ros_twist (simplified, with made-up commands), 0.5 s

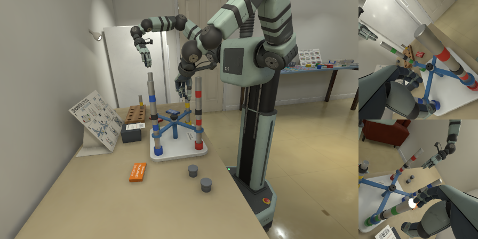R 490 -304 424, -1 0 -100, 0 100 0, 42, tips 13 12 104, 20 66 105, 6 67 105, -8 33 55. L 456 93 322, -2 1 -100, 4 100 1, 45, tips 13 -10 104, 20 -69 105, 5 -68 105, -8 -33 55. Base. Camera 779 717 521, -39 -83 -40, -90 44 -5

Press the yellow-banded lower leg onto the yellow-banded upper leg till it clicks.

right_twist: {linear: {x: -0.006, y: -0.153, z: -0.059}, angular: {x: -0.01, y: 0.00, z: -0.73}}
right_gripper: {position: 0.042}
right_thumb: {thumb_x: 0.000, thumb_y: 0.000, thumb_z: 0.000}
right_index: {index_x: 0.000, index_y: 0.000, index_z: 0.000}
right_middle: {middle_x: 0.000, middle_y: 0.000, middle_z: 0.000}
right_ring: {ring_x: 0.000, ring_y: 0.000, ring_z: 0.000}
left_twist: {linear: {x: 0.000, y: -0.001, z: 0.000}, angular: {x: 0.00, y: 0.00, z: 0.00}}
left_gripper: {position: 0.045}
left_thumb: {thumb_x: 0.000, thumb_y: 0.000, thumb_z: 0.000}
left_index: {index_x: 0.000, index_y: 0.000, index_z: 0.000}
left_middle: {middle_x: 0.000, middle_y: 0.000, middle_z: 0.000}
left_ring: {ring_x: 0.000, ring_y: 0.000, ring_z: 0.000}
cmd_vel: {linear: {x: 0.000, y: 0.000}, angular: {z: 0.000}}
